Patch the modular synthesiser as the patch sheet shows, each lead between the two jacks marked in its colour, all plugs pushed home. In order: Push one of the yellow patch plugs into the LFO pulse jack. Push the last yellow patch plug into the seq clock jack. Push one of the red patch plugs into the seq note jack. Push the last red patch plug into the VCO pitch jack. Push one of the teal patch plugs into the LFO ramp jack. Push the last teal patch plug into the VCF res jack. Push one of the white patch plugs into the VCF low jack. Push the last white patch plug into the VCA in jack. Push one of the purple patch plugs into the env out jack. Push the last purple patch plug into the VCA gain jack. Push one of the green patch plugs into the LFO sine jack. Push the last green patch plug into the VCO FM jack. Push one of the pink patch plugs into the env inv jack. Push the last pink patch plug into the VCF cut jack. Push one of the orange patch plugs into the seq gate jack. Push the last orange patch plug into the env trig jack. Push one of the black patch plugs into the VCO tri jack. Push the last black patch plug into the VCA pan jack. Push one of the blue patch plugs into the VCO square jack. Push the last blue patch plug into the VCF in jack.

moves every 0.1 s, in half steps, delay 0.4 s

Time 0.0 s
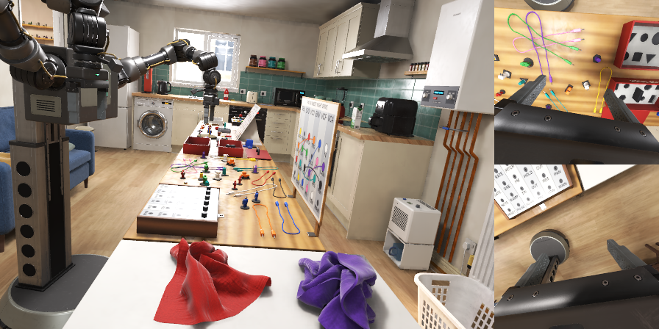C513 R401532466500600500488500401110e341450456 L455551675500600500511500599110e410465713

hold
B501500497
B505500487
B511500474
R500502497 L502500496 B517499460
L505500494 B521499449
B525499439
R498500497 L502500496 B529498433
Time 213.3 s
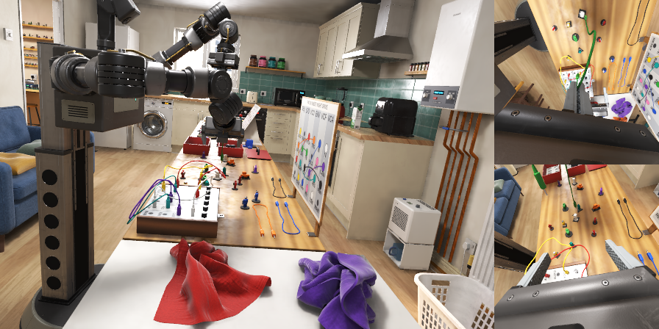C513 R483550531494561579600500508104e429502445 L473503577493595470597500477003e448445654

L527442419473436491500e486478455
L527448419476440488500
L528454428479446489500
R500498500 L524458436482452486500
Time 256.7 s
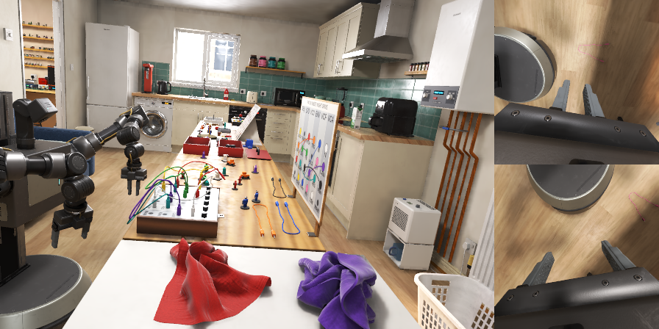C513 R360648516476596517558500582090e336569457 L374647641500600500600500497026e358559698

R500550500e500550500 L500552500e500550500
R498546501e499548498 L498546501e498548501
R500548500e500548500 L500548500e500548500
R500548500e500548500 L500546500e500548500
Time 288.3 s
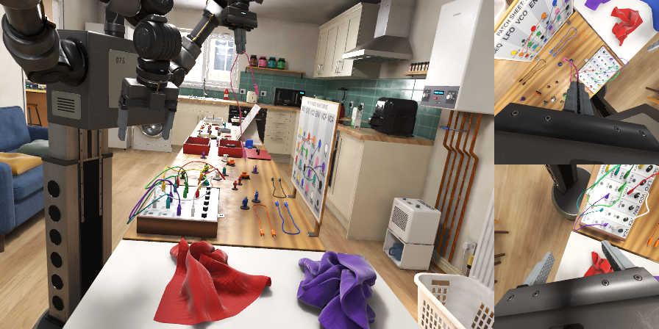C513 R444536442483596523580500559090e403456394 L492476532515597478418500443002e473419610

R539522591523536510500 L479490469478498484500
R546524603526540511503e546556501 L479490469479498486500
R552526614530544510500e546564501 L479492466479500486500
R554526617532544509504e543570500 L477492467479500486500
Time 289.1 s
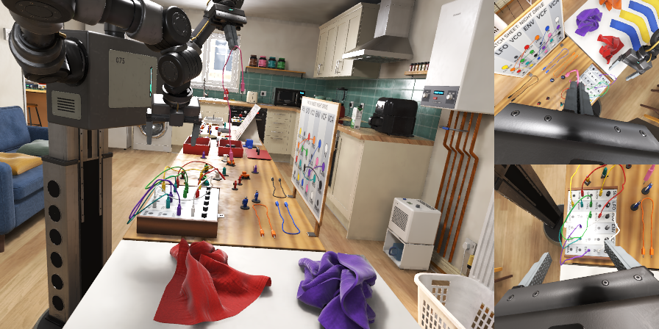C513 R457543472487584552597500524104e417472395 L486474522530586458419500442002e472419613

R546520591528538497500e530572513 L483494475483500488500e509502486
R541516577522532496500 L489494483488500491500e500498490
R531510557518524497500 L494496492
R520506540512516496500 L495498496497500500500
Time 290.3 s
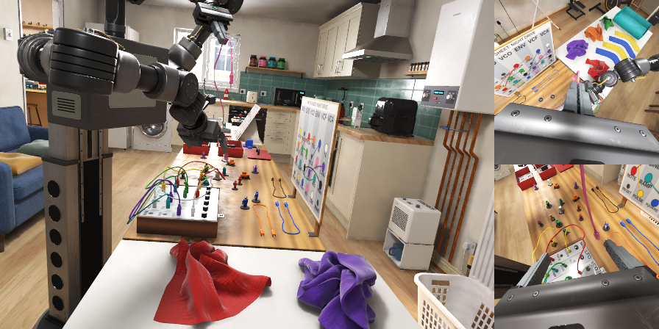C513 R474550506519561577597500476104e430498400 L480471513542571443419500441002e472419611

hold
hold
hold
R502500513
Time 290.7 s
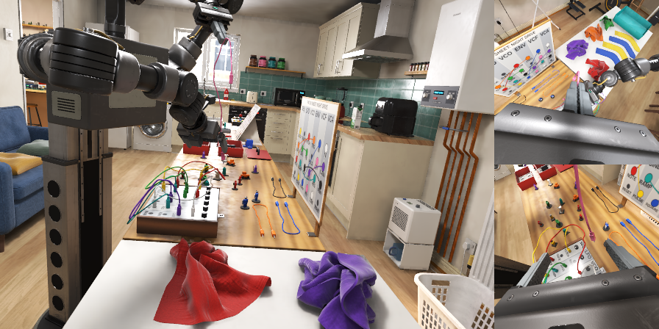C513 R474550506519561577597500476104e430498400 L480471513542571443419500441002e472419611

R507500530
R512502549
R513502560
R513502563
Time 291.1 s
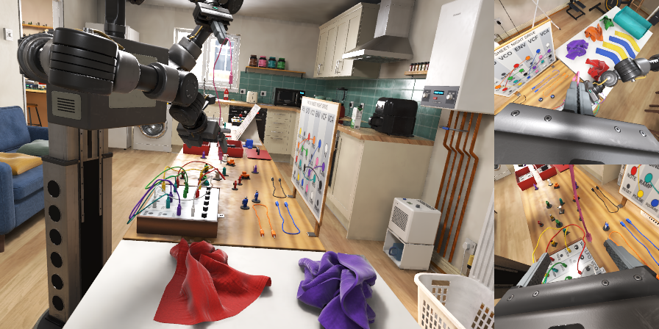C513 R474550507519561577597500476104e430498400 L480471513542571443419500441002e472419611

R512500559500500500476
R511500547
R507500535
R503500518 L500500500
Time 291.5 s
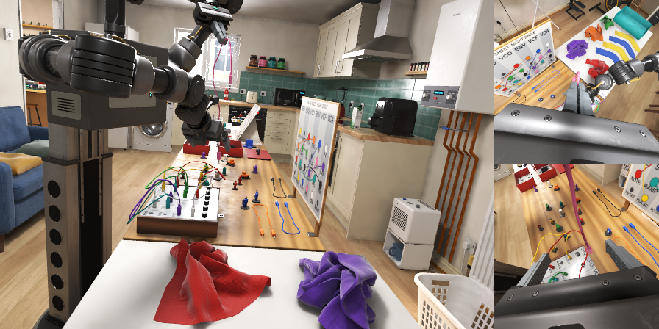C513 R477551517519562577597500476104e438499407 L480471513542571443419500441002e472419611

hold
R500500500
R500500500500498500460
R500500500500500500460
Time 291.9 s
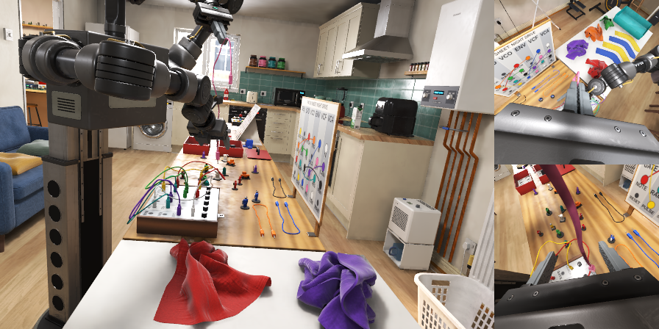C513 R478551525519562576597500476080e443500413 L480471513542571443419500441002e472419611

R500500500500500500460
R498500501500500500460
R498500501500500500460
R500500500500500500469e501494502
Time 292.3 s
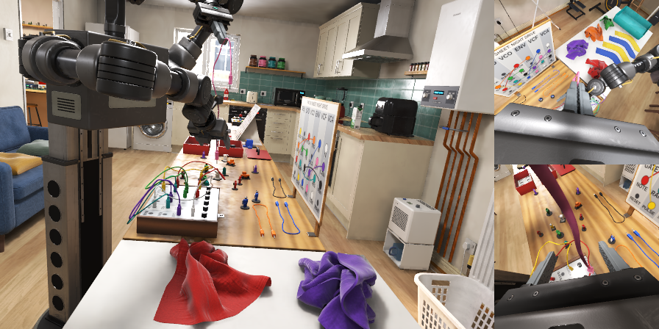C513 R478551525518562577597500477074e443500413 L480471513542571443419500441002e472419611

Re501494502
hold
R498502501498500501500
R499504498491500502500
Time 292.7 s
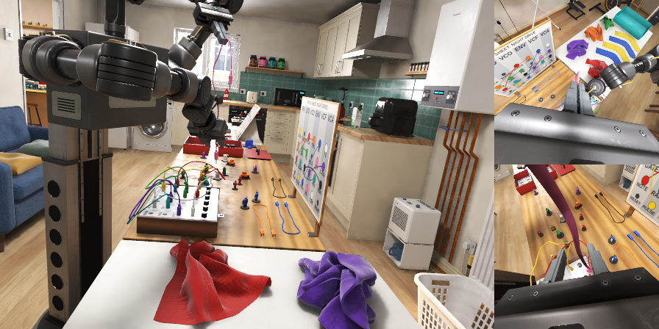C513 R478551525519562577597500476027e443499413 L480471513542571443419500441002e472419611

R499510498482500503500
R499516496472500506500
R498522497467500510500
R499524496464500509500
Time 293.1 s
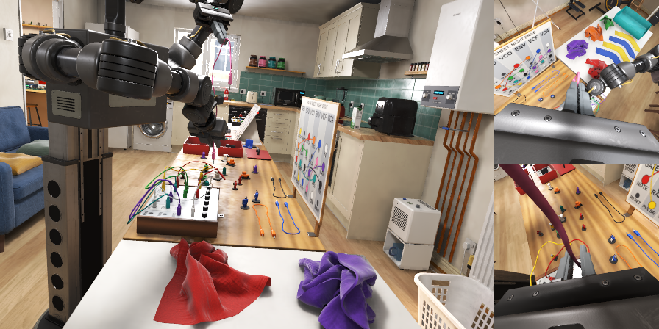C513 R478552525518563575597500477014e444498414 L480471513542571443419500441002e472418611

R499522496466500508500
R501516494471500505500
R499512496478500504510
R498508497487500502500
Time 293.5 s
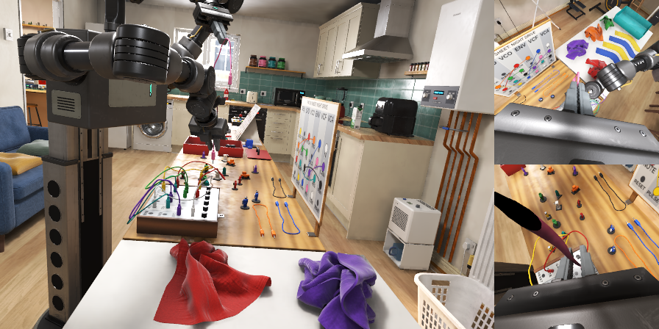C513 R478555524514577562597500477014e450489423 L480471513542571443419500441002e472418610

Re504486515
hold
hold
hold
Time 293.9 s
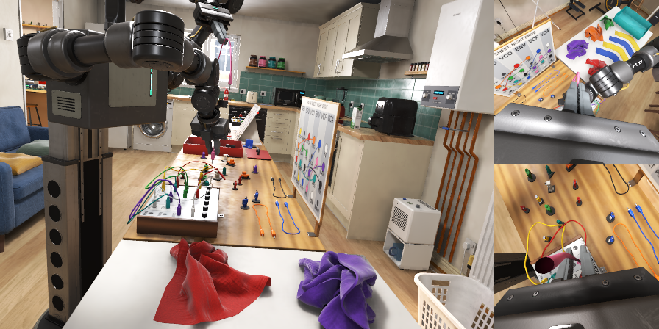C513 R478558523512586549597500477014e454482431 L480471513542571443419500441002e472418610

hold
hold
hold
hold
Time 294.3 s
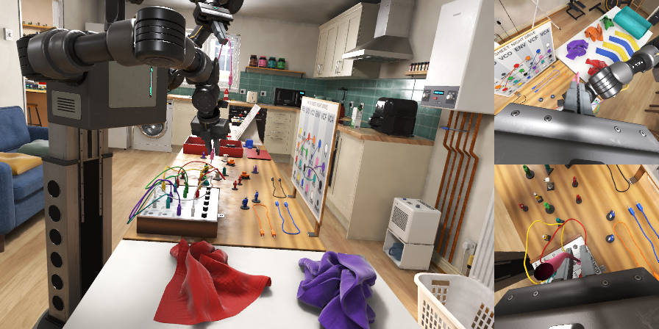C513 R478558523512587548597500477022e454481432 L480471513542571443419500441002e472418611

hold
hold
hold
R503504490494500502500
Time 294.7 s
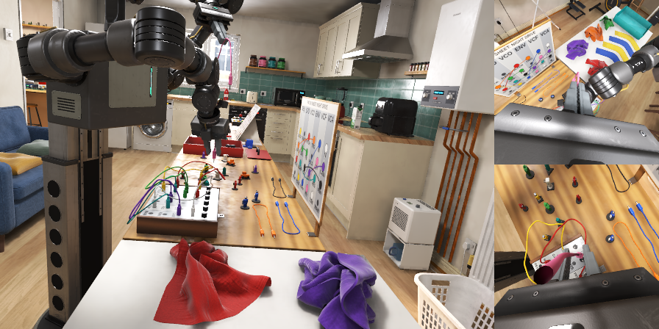C513 R478558523512587548597500477024e454481432 L480471513542571443419500441002e472418611

R504508482490500503500
R504506485490502503500
hold
hold
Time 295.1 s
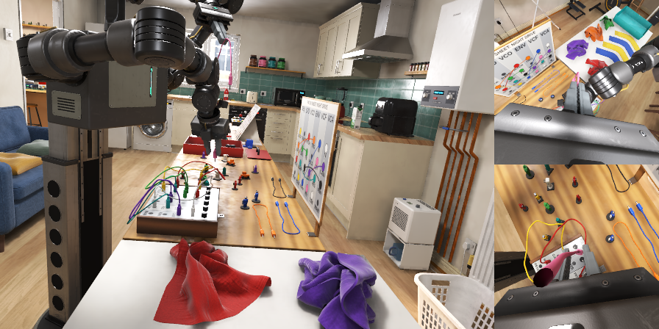C513 R478558523512587548597500477024e454481432 L480471513542571443419500441002e472418611

hold
R500500500500498500476
hold
R500500500
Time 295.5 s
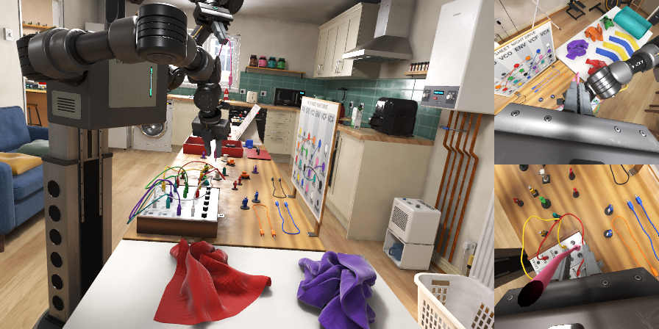C513 R478559521511589543597500476024e454479433 L480471513542571443419500441002e472418611

hold
hold
hold
hold
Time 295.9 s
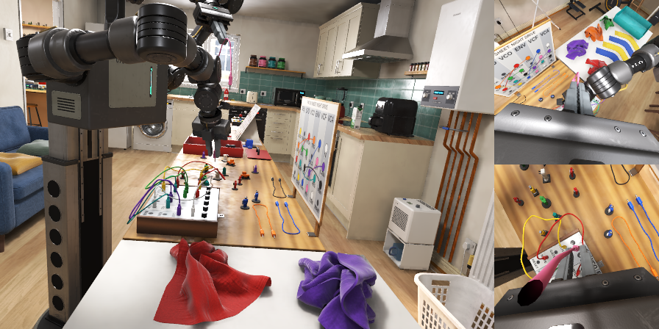C513 R478559521511589544597500477009e454479434 L480471513542571443419500441002e472418611

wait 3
R486502488500492500500 L496516498505504504500
R468502474500484500500 L494534495513508508500
R448502454500472500500 L490558490522512513500
R432502441501464502500 L488574487529516518500
R415504424500454503500e456494433 L485594486537520522500
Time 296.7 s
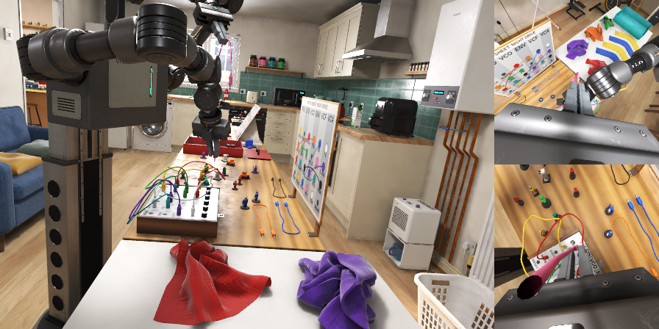C513 R478559521510589544597500477009e454479433 L480471513542571443419500441002e473419610

R404506417500448503500e449490426 L482604486544524525500
R402506414500446503500e446490433 L482608489545526523500
R404510417500448503500e448496439 L482604489546524521500
R418526429498456501500e461508452 L486592491541522517500
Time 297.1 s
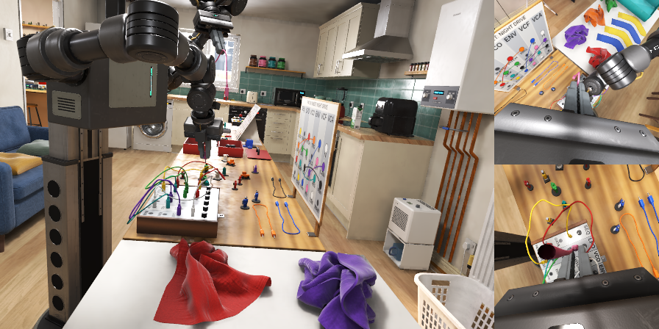C513 R470559513504589545600500493009e450480425 L478481512532580450415501447002e477421605

R439540446498466501500 L488574494534518512500
R459542463498476501500 L492554496524514509500
R476534478498484501500 L494538499518508507500
R487520490 L497520500510504503500
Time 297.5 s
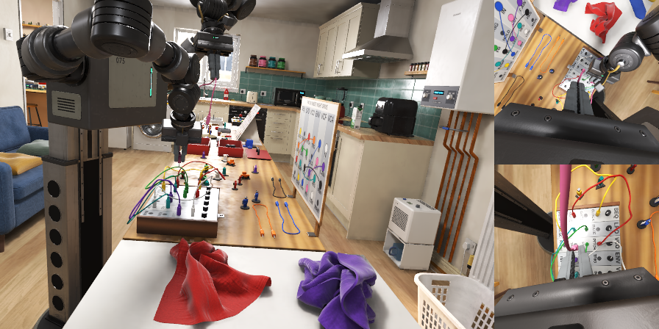C513 R450561495486589543595501530009e438479410 L474503509510596476407500463002e486427584

L498508501
hold
R500500500500500500500
hold
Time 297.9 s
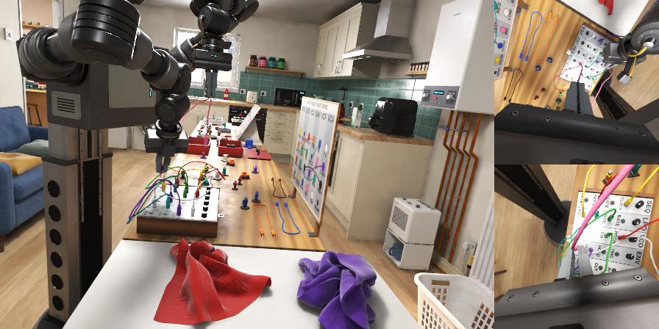C513 R442569489479589539590502544009e436483407 L473513508503600491404500471002e487430575

hold
hold
hold
R498516501 L498514501e502502496
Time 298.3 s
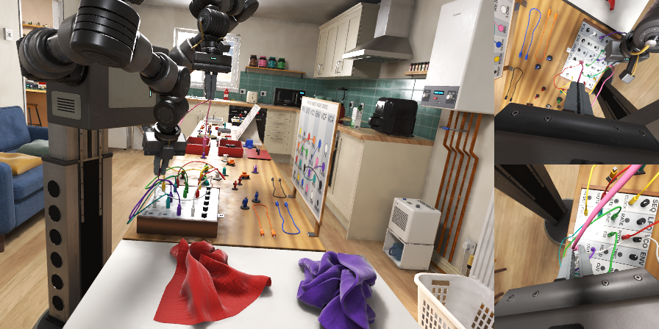C513 R442569488479590539590502545009e436484407 L473514509503600492404501471002e487430574

R500534503 L500532500e508510491
R500554503 L500550500
R501560502 L503556500
R500554500 L503548500
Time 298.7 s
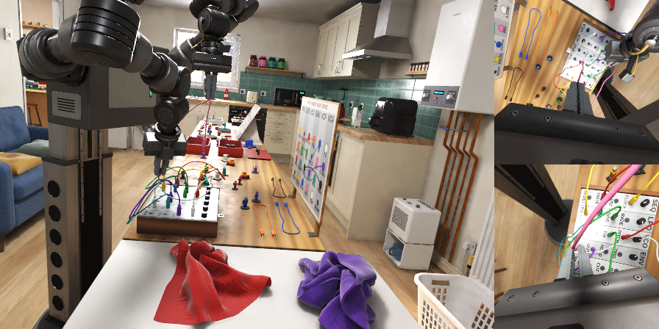C513 R442569488479590539590502544009e437484407 L473514508503600492404501471002e487430574

R500540500 L500536500
R498522501500500497500 L497520500
R498510501
R500502500
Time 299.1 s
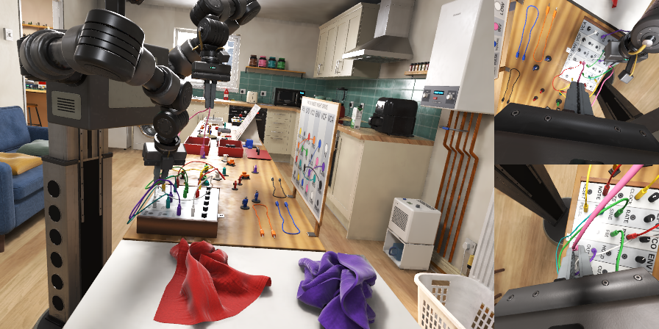C513 R442579489479589539590502545009e438493408 L473523509503600492404501471002e491435571

hold
hold
hold
hold
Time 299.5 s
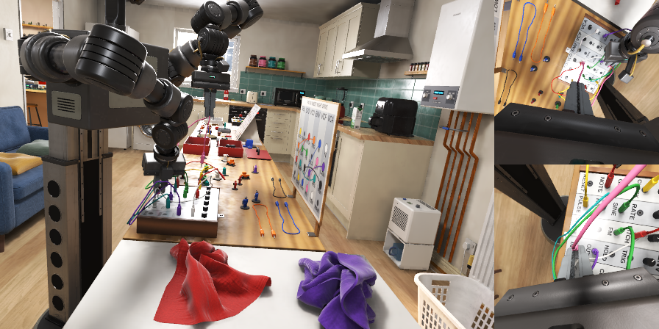C513 R442583489480590539590501545009e439496408 L473527509503600492404501471002e492436570

R498502501
R500506500498500501500
R500510500
R500512500
R498516501
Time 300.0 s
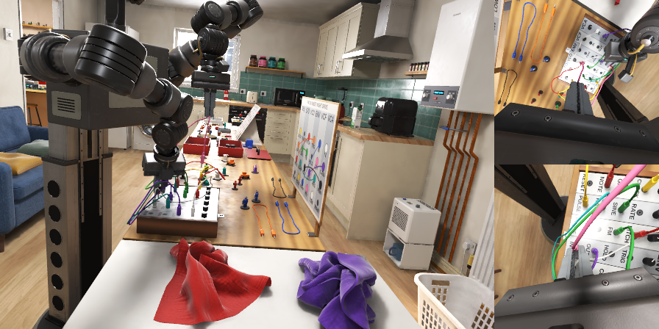C513 R442583489480590539590501544009e439496408 L473527509503600492404501471002e492436570

R500516500
R500516500
R500518500e502508503
R500522500
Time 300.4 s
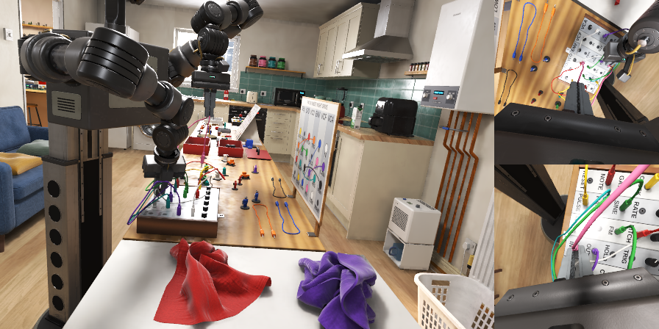C513 R442586489479590539590502544009e439497408 L473527509503600492404501471002e492436570

R500524500
R500526500
R500526500
hold
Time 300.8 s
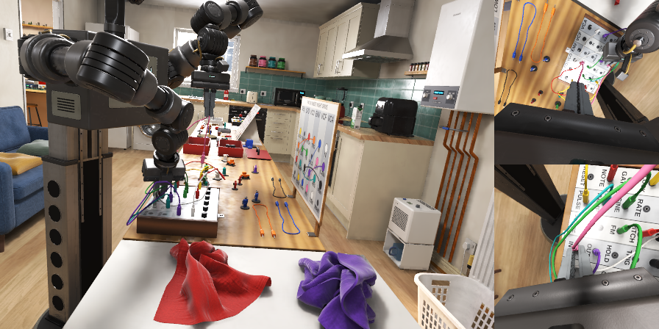C513 R442588489479590539589502545009e439499409 L473527509503600492404501471002e491437570

hold
R500510500
R500502500
R500500500
hold
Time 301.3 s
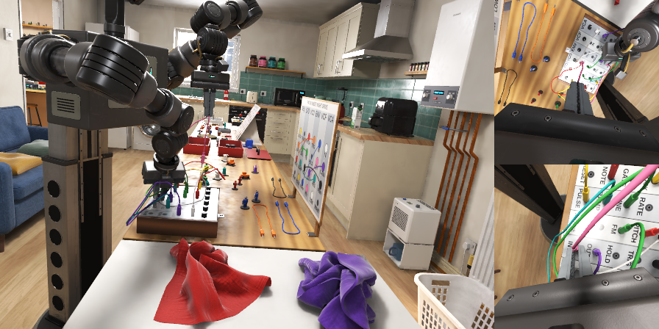C513 R442589489479589540589501545009e439500409 L472527509503600491404501471002e491437570

hold
R500500500500500500510
hold
hold
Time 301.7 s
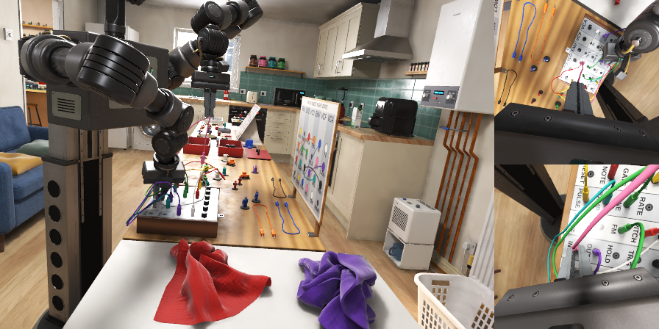C513 R442589489479590539590502545009e439500409 L473527508503600492404501471002e491437570

hold
R500498497
R502486493
R508470487
R510452480
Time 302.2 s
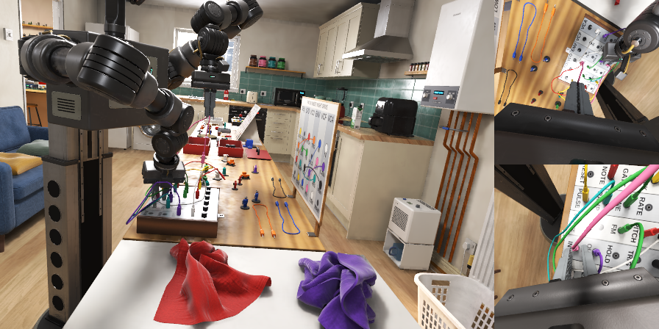C513 R442589489479590539590502544019e439500409 L473527509503600491404501471002e491437570

R513440475
R514424472e475432481 L500500500
R519414473500502500500e474424485
R541414484501510502500
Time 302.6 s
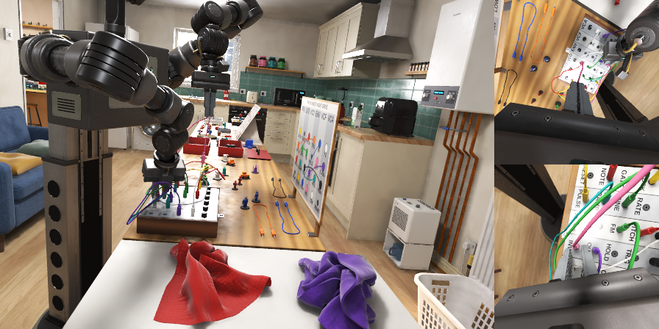C513 R443586487479590539590502545019e438496407 L473527509503600491404501471002e491437570

R566424500504520502517
R587446519506530501500
R597466532507534500529
R589482535506534501500
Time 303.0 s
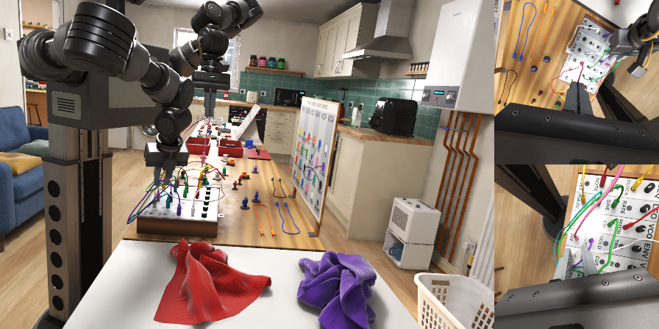C513 R446571482480590539590501544019e433482404 L473527508503600492404501471002e492437570

R576488530506528501520
R557490522504522499500
R539494515503516498500
R522496509
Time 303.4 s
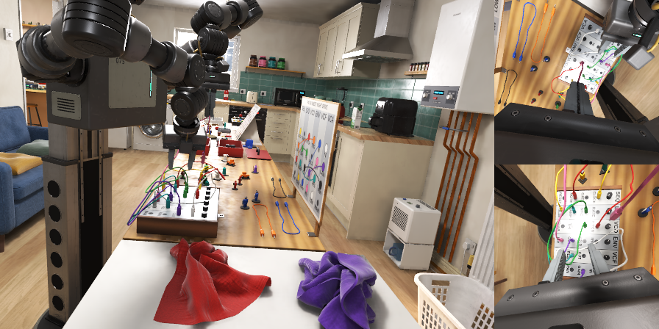C513 R462561486487588546597501526053e436480407 L473527509503600492404501471002e491437570

hold
hold
R498500501500500500500
hold
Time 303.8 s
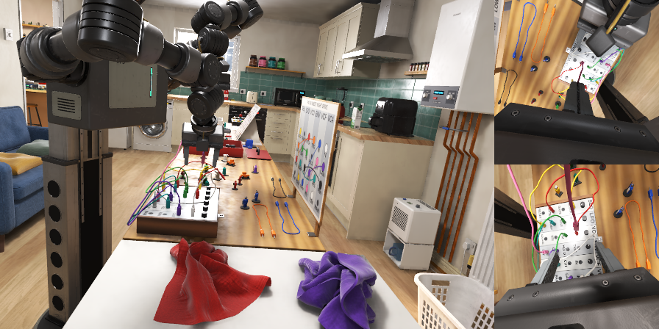C513 R472559490494587549599500512070e438481409 L473527509503600492404501471002e491437570

R498500507500500500487
R497500520
R497500532501500502473e518496524
R495500544500500503500
R495498544500500503476
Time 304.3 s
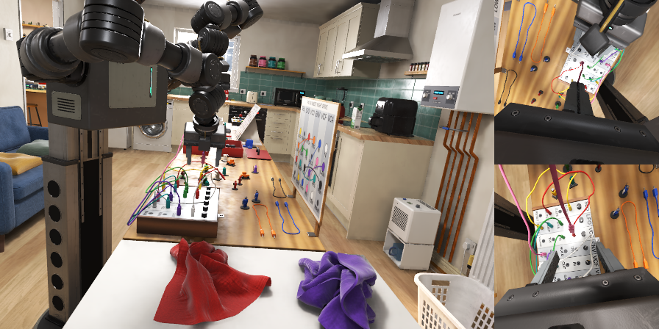C513 R473559490494587549599500511070e438481409 L473527509503600492404501471002e492437570

R497498540
R499498526
hold
R500500503
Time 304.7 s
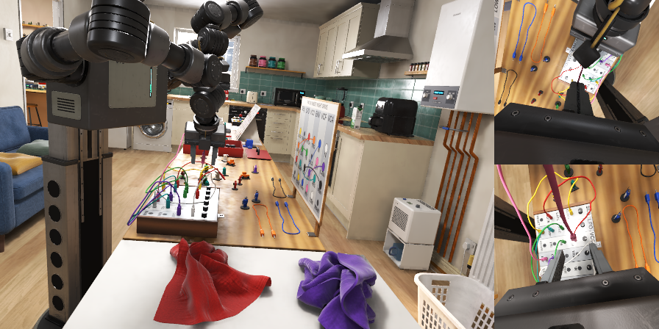C513 R472559497493587549599501511036e442481414 L473527509503600492404501471002e492436570

hold
R500500500500500500470
hold
hold
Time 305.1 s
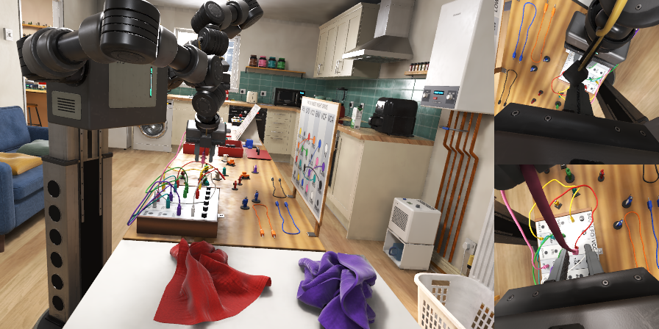C513 R472559501493587549599501511031e444481416 L473527509503600492404501471002e492436570

hold
hold
hold
hold
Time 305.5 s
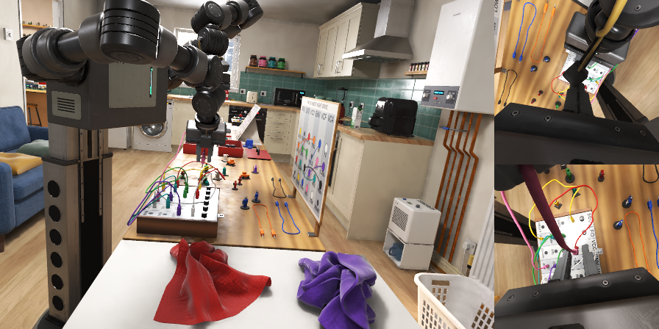C513 R472559501493587549599501511014e444481416 L473527509503600492404501471002e492436570

R498500501
hold
hold
hold
L500500500500500500524
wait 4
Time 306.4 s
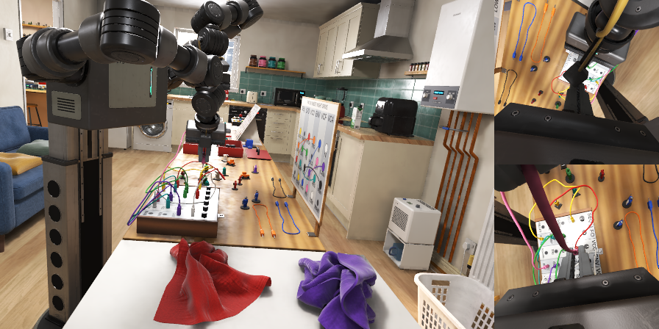C513 R472559501493587549599501511009e444481416 L473527509503600492404501471002e492436570

hold
R497500492500498500500 L498490501
R490502480500492500500 L498474504
R479502463502482499500 L505464504
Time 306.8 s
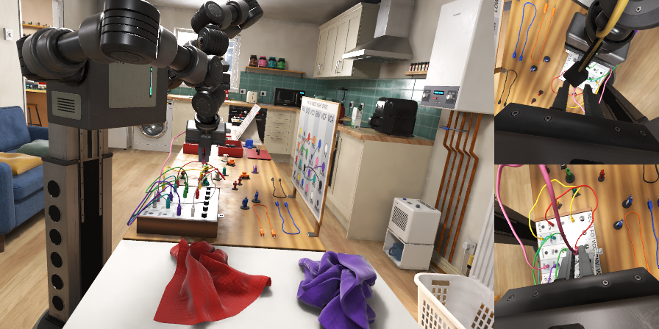C513 R472559501493587549599501511009e444481416 L473527509503600492404501471026e492436570

R471504449502474499500 L516466505500502500500
R463506435502470499500 L535498503503504500500
R462512426502466499500 L555546503504506502500
R465522431502468499500 L570586500504508502500e541554484
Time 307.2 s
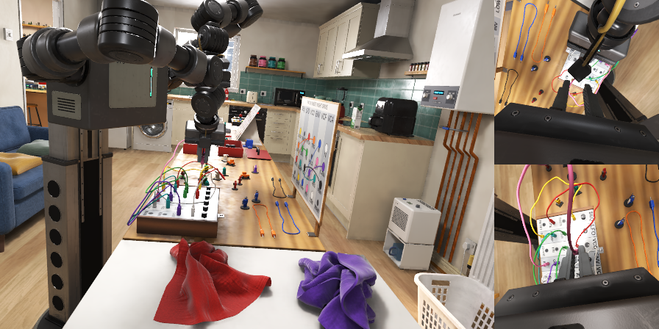C513 R470559498491587549599501517009e442481414 L473523509503600491404501472026e490434572

R474536447503474500500 L577602499503508500500e544564482
R482542466501484502500 L578604501503508500500e541566481
R488538481500490500500 L576604500503508500500
R493526490 L576602500503510500500
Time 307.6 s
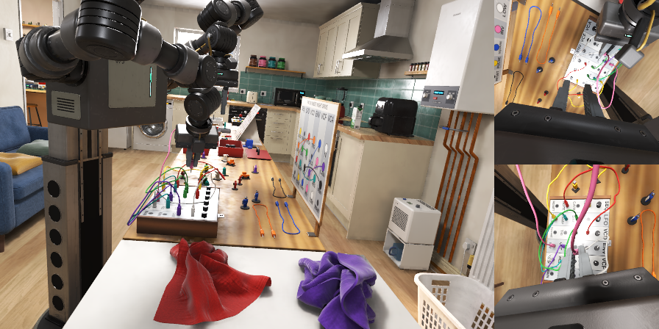C513 R463562485482586548593499537009e436481407 L482529509502600493403500475026e495439572

L576602500502510499500
L577604499503508498500
R500500500 L577604499503508498500
L577600499504508499500
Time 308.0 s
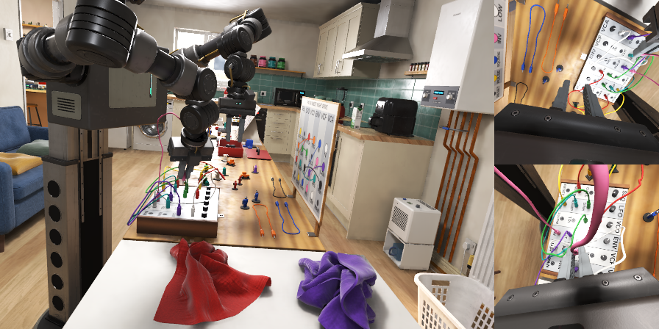C513 R461569480478586546589499545009e435484406 L497549509501600496402500481026e503453569

L578594501503508500500
L573584500502508499500
L564572502502508499500e512570486
L550554500
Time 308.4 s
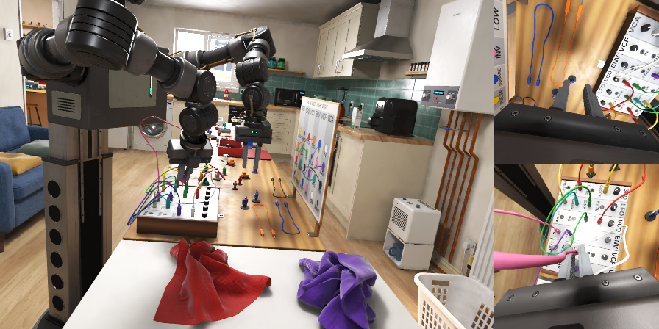C513 R461569480478586546590499545009e435485405 L512569510501600498401500486026e508468564

L537538499500504500500
L523524500e502528493
Le502518499
hold
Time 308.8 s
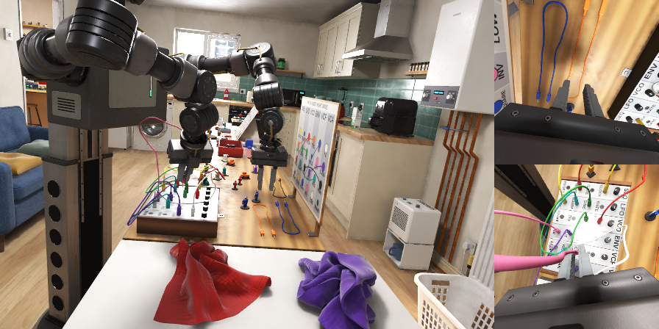C513 R461569480478586546590499545009e435485405 L525583510500600500400500491026e510481561

L500498500
hold
hold
hold
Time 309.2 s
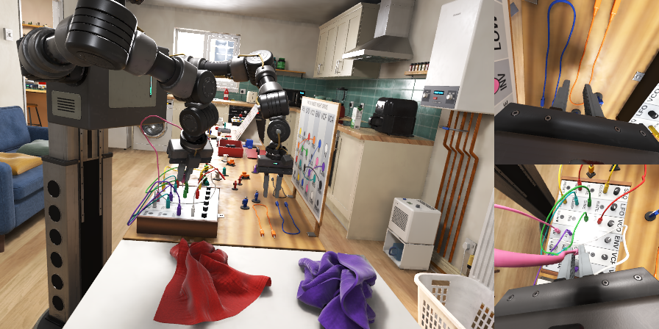C513 R461569480478586546590499545009e435484405 L528586510500600500400500492026e510484560

hold
R500516500
R500534503e508518504
R498554501e510534507
R501560502e511538504
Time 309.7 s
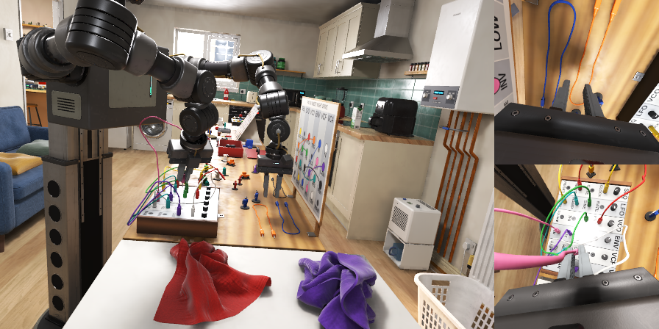C513 R461569480478586546590499545009e435485405 L527586510500600500400500492026e510484561

R498554501e508538504
R498540501502500499500e504528502
R498522501e501514502
R500510500 L500500500
